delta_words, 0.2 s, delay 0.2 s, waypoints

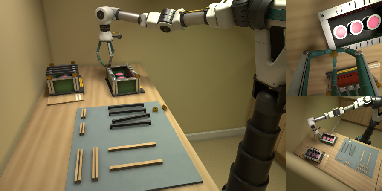R -214 418 1267, 1 100 0, -48 0 -88, 19, tips 0 -16 198, 14 5 199, -15 10 199. Base. Camera 521, 0 44 90, 100 -1 0

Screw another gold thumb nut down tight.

R left 1 ccw 1 close 12t500501500i496501499m502497499 B500501500
